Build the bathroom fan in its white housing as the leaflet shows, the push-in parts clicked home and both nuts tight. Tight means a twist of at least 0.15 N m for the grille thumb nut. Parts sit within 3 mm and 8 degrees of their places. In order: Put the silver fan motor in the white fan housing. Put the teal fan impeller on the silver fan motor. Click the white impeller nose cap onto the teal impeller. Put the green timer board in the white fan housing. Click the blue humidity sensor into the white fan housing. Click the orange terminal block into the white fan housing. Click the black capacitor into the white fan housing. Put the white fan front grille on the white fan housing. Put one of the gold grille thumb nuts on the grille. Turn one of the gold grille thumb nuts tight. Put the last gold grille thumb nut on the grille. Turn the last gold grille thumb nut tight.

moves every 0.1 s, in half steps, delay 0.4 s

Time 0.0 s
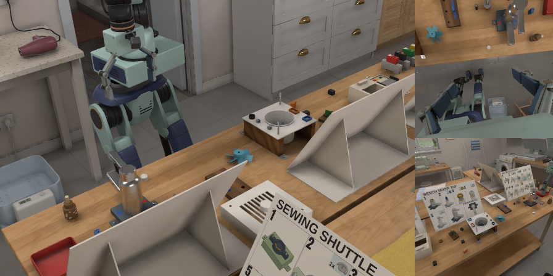C533 R438666576500600500428500430138e432561657

hold
B505499497
B517498489
B532496479
B545493471
B552492467
B553492466
B546493471
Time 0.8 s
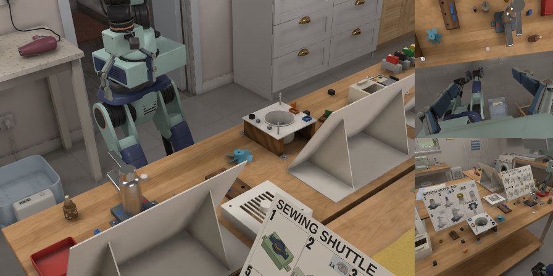C533 R438666573500600499427500432138e433561655

B534495478
B519497487
hold
hold
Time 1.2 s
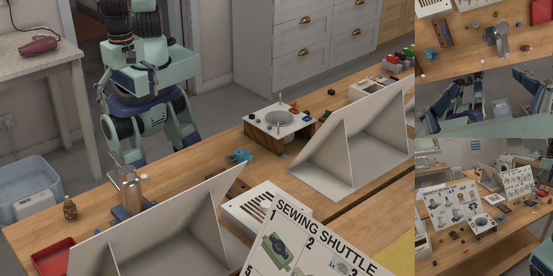C533 R440666553500600500421500439138e442561636

hold
hold
hold
hold
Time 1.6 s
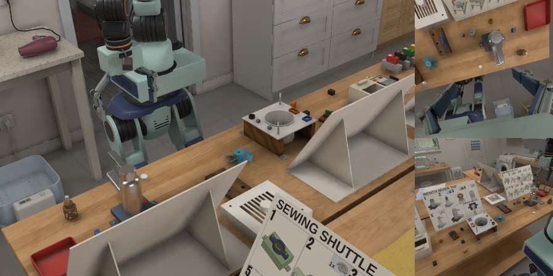C533 R439666546500600500419500442138e446561627

R509512489500492500460
R522528477500484500460
R534544464500478500460
R541552455500472500460
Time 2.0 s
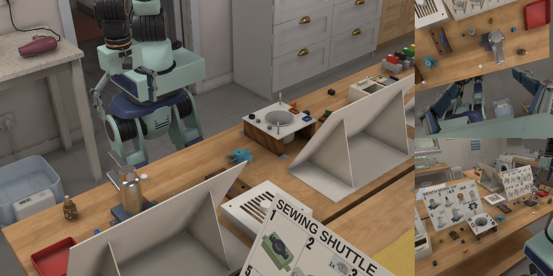C533 R439666547500600500419500442138e446561628

R545558451500468500460
R547562448500466500460
R549564448498466500460
R549562448498466500474
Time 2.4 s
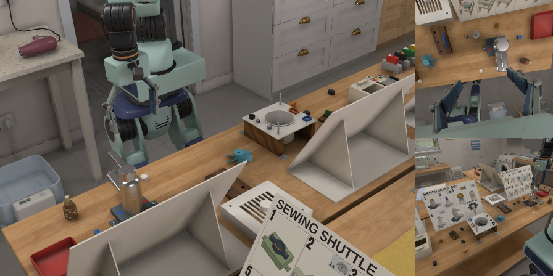C533 R444671542500600500425500434118e446563621

R547560450498466498500
R543556453498466498500
R536548462498468500500
R527536471498474500500
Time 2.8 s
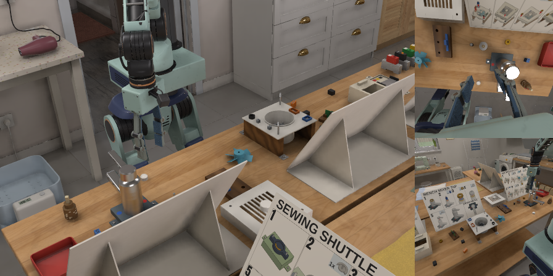C533 R455686530499600501447500415053e449571606

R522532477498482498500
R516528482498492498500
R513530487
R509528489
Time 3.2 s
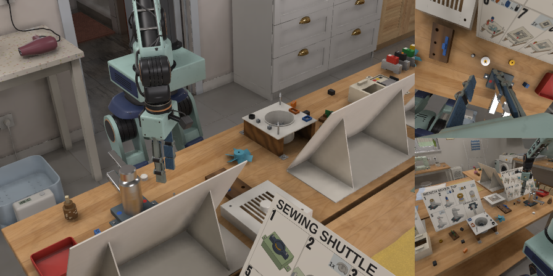C533 R463698520499600501469501405049e451580594

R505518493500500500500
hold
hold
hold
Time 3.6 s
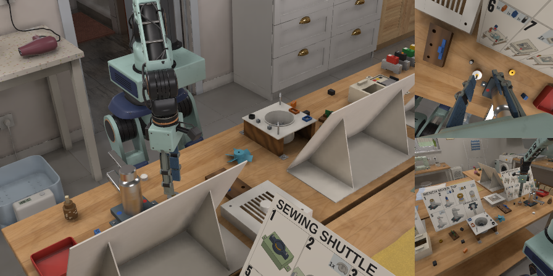C533 R467705517500600500475500403049e453585589

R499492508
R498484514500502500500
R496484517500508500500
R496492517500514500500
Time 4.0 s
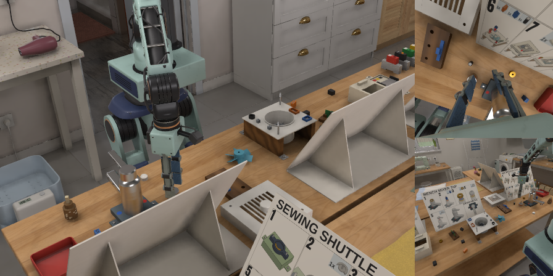C533 R467706516500600500475500403049e453587587

R497498523500522500500
R496498533500528500500
R494498535500530500500
R493500531500528502500
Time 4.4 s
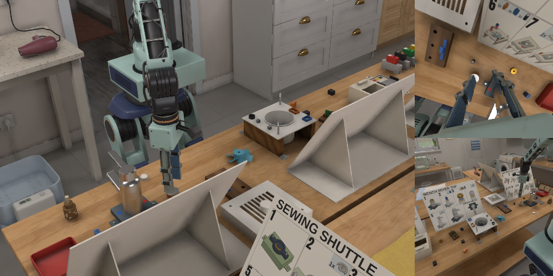C533 R467703519500600500471500404049e453584590

R497504523502522500500
R498506516502516500500
R496512515
R498516514
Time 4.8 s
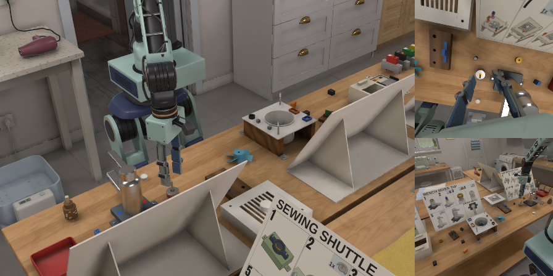C533 R465703525500600500452499412049e454580594

R499512508500500500500
hold
hold
hold
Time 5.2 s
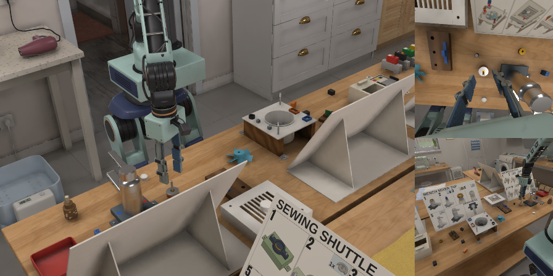C533 R465705529500600500444500417049e455579596

R500520500
R498540500
R498548500
R500548498
R500540500
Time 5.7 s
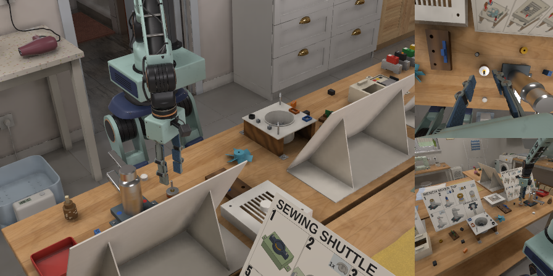C533 R465706530500600500443500418049e455579596

R500534500
R500518500
R500506500
hold
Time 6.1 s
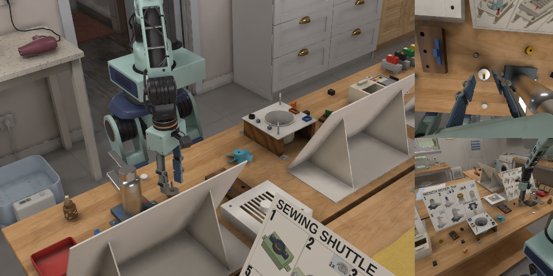C533 R465714530500600500443500417049e455583591

R500500500500500500460
R500500500500500500460
R500500500500500500460
R500498500500500500464
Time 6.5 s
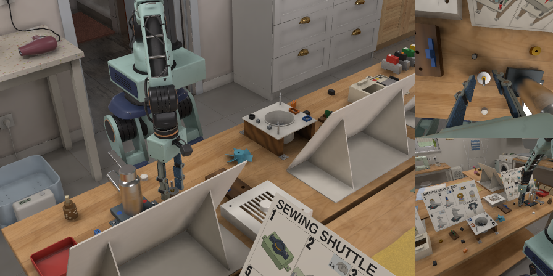C533 R465720530500600500443500417049e456586589

hold
hold
R500500500
hold
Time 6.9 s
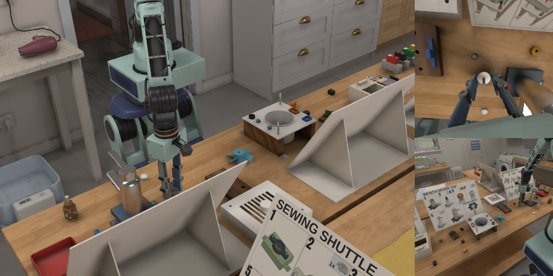C533 R465720530500600500443500417035e456586589

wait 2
R500478500
R502452502
R507428507
R516416514
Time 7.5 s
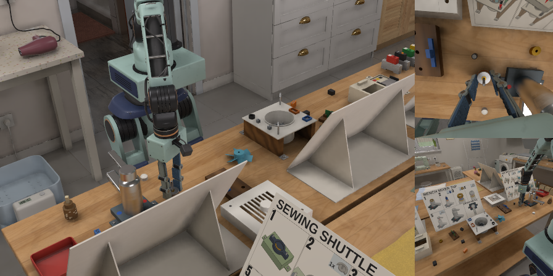C533 R465720530500600500443500417035e456586589

R534418530
R550432547
R561454558
R569472563
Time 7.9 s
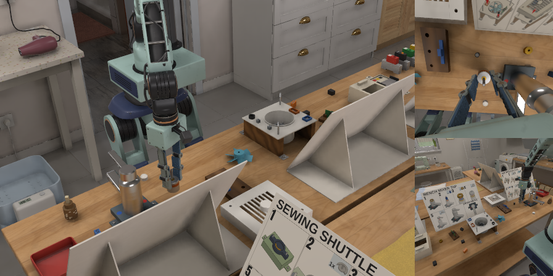C533 R466709531500600500443500418035e455581594

R574484566
R574488570
R572490568
R574488570
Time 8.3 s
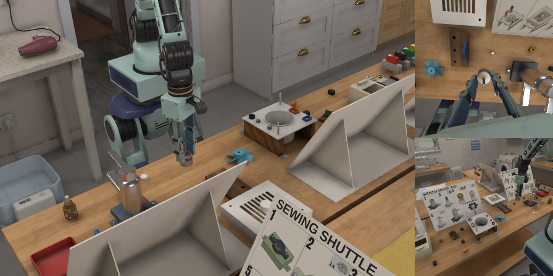C533 R477696541500600500443499418035e458572606

R576488570
R574490568
R572490568
R574488570
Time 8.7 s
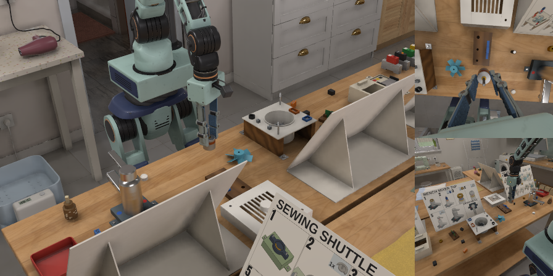C533 R491693554500600500443499418035e463567616

R574488568
R574490568
R574490568
R574488568
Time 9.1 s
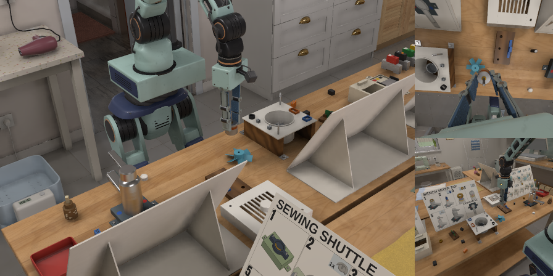C533 R510691571499600500443500418035e467565623

R574490568
R572492568
R570494565
R561498558
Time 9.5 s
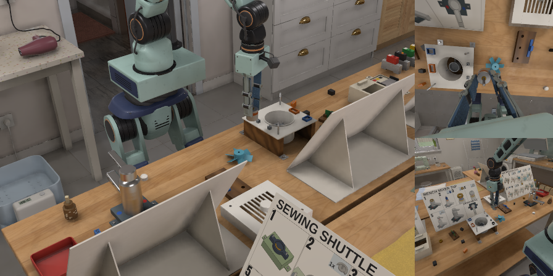C533 R526689586499600500443500418035e471565628

R545506539
R529510525
R511508511
R502502504
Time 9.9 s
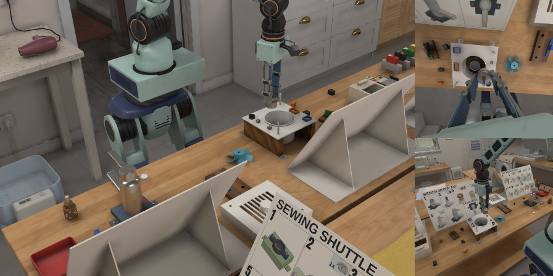C533 R540687599499600500443500418035e477566631

hold
hold
R502516500
R502536500
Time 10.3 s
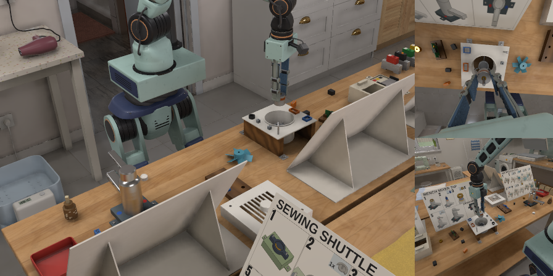C533 R547689605500600500443500418035e481567631

R500550500
R500552500
R500552500
R500552500
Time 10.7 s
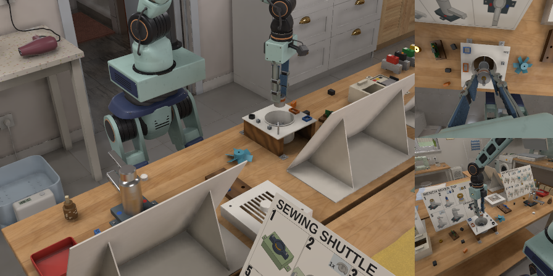C533 R547691605500600500443500418035e482568631

R500544500
R500532500
R498516500
hold
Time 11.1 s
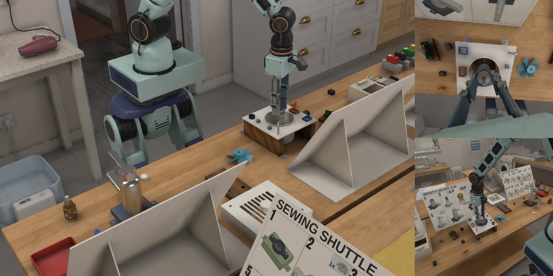C533 R548703605500600500443500418035e488572628

hold
hold
R502500500
hold
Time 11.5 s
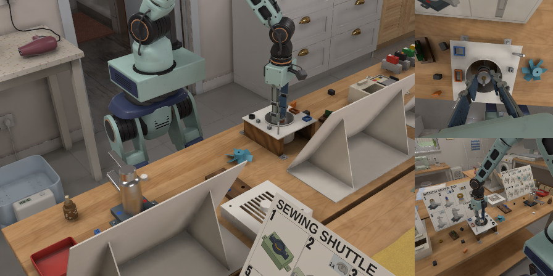C533 R548709605500600500443500418035e492575626

R500504500
R500508500
R500508500
R500508500
hold
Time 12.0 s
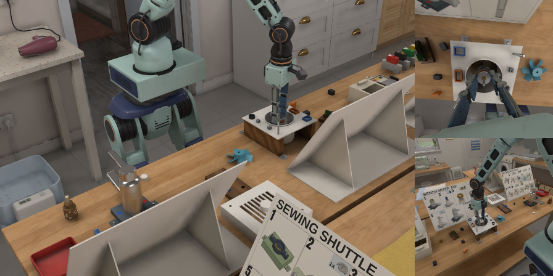C533 R548709605500600500443500418035e492575626

hold
hold
hold
hold
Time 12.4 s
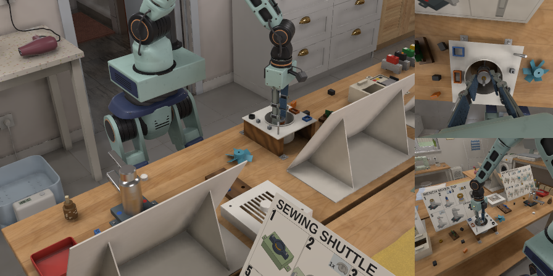C533 R548711605500600500443500418035e493576625

R500512500
R500524500
R500528500
R500524500
R500520500
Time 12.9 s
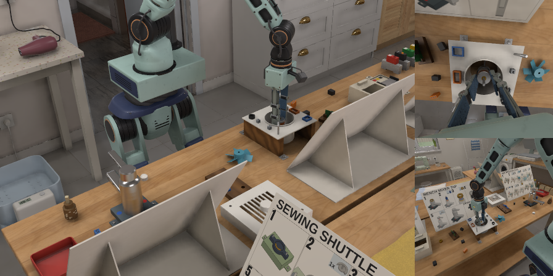C533 R548711605500600500443500418035e493576625

R500518500
R500508500
R500498500
R500496500
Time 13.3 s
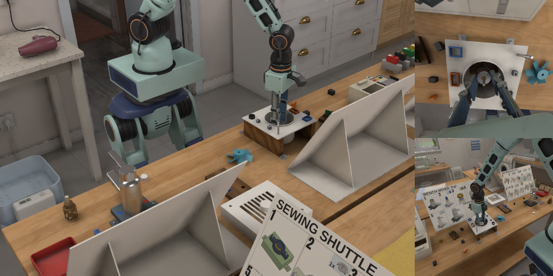C533 R548715605500600500443500418035e495578624

hold
hold
R500496500500500500511
hold
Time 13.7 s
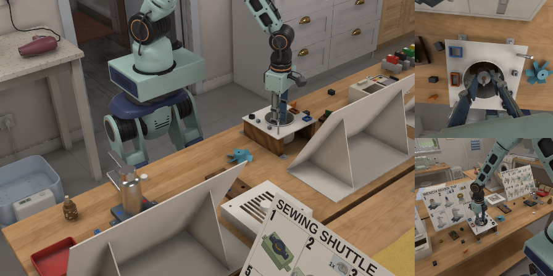C533 R548715605500600500443500418035e494577624

hold
hold
R500490500
R500470500
R498446498
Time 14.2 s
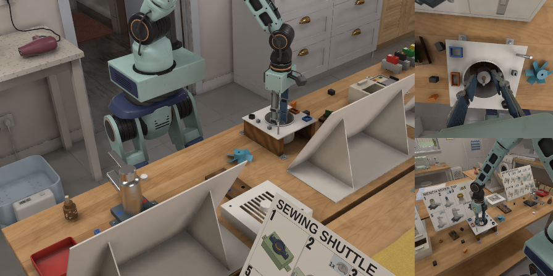C533 R548714605500600500443500417046e494577624

R493426495
R478432482500502502497
R458460465500506502500
R440488448502510500500
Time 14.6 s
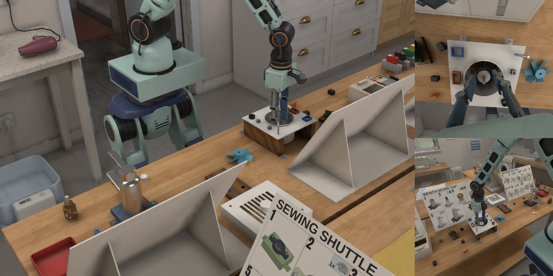C533 R548711605500600500443500418046e493576625

R431504439502512500500
R425512438500512502500
R422514436498512502500
R427518438498510500500
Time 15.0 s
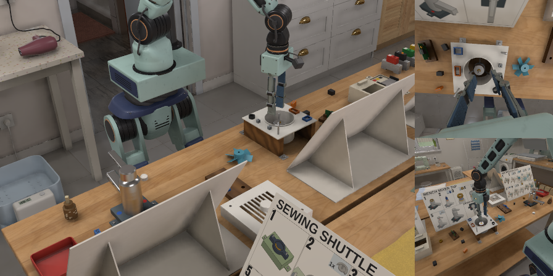C533 R543698601500600500442500419043e483569628

R429522440500510500500
R442534452500510500500
R462550470
R482554486
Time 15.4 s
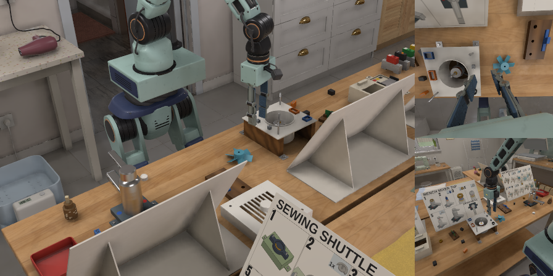C533 R527700588500600500435500424043e477568624

R495544494
R498530498
hold
hold
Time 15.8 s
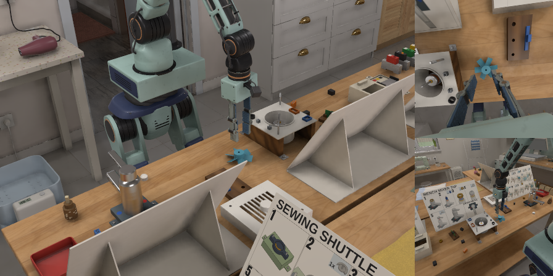C533 R514708578500600501430501428043e475570617

hold
hold
R502516500
R502532500
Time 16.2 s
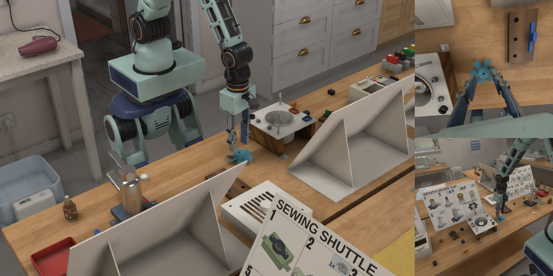C533 R513715577500600500430500428043e478573614

R500536500
R500526500
R500516502
hold
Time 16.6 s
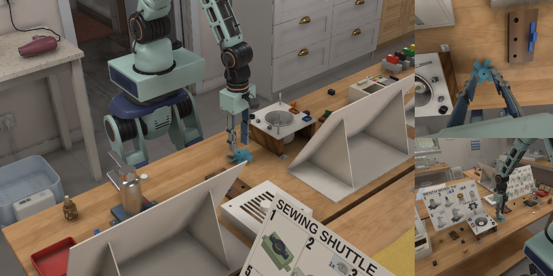C533 R513715577500600500430500428043e478574613

hold
R498500500500502500460
R500500500500502500460
R500500500500500500460
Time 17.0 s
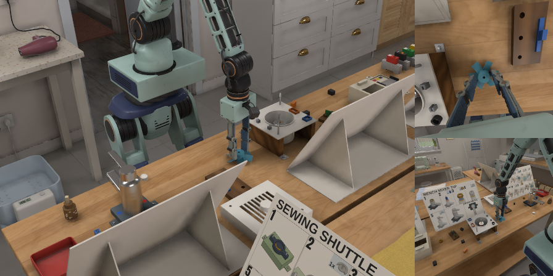C533 R514722577500600500430500428043e481577610

R500500500500500500467
hold
hold
hold
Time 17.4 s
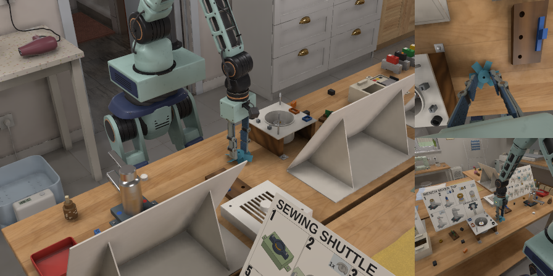C533 R513722577500600500430500429033e481577610

hold
R500478500
R502454500
R507430505
R515416512
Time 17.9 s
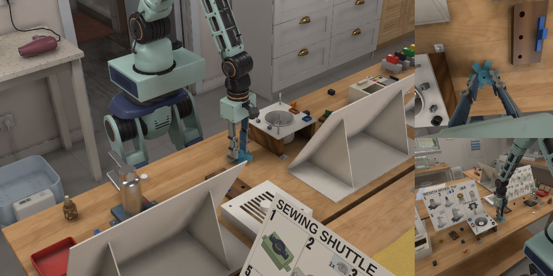C533 R513722577500600500430500429031e481577610

R529414525
R542424535
R558438548
R567452557
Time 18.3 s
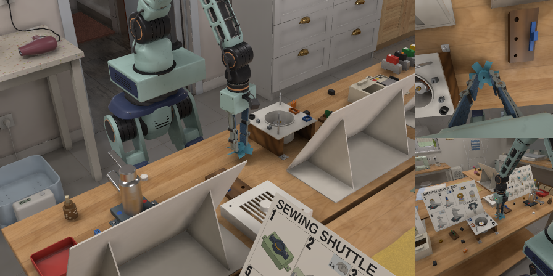C533 R514712577500600500430500429031e477572615

R571464562
R573472562
R571484560
R567496557
